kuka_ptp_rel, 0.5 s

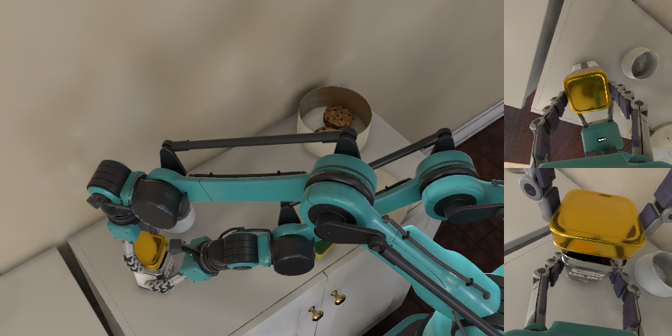R joints -57 74 126 -19 43 26, 570 536 872, 59 49 -64, 63 -77 0, 73. L joints 36 52 115 4 94 4, 579 550 961, -1 -11 -99, 63 -77 7, 80. Torso joints 191. Camera -58 732 2045, 50 -36 -79, -59 -81 0

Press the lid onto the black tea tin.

R: GRIP(63.2)
L: PTP_REL {A1 -0.04, A2 0.43, A3 1.02, A4 0.13, A5 0.02, A6 0.14}
L: GRIP(70.0)
